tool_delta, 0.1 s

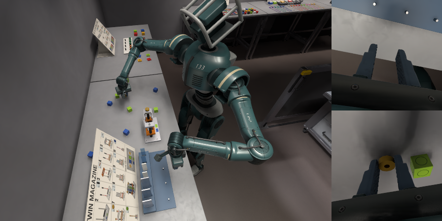R -348 890 978, -14 94 31, -91 0 -41, 26. L 34 772 344, 0 100 0, -19 0 98, 32. Base. Camera 919, -1 74 67, 100 1 0

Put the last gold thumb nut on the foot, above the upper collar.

R517518468495500486491 L500500500 B500500500
